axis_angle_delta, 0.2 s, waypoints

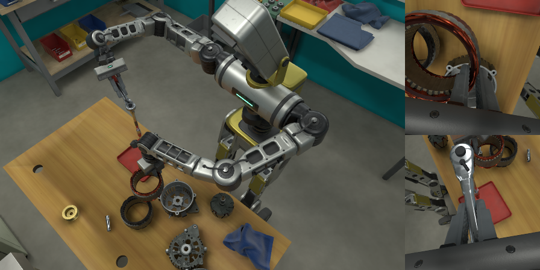R 370 -385 378, 10 64 -76, 98 -18 -1, 13. L 429 -131 171, -1 0 -100, -100 0 1, 11. Base. Camera 655 383 1176, -39 -43 -82, -74 68 0

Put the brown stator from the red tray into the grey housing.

right position: -0.2 -0.1 0.2; rotation: 0.66 -0.69 -0.28 0.3; gripper: 0.0
left position: -0.1 -0.2 0.5; rotation: -0.04 -0.99 -0.11 1.4; gripper: 0.0
base: 0.0 0.0 0.1
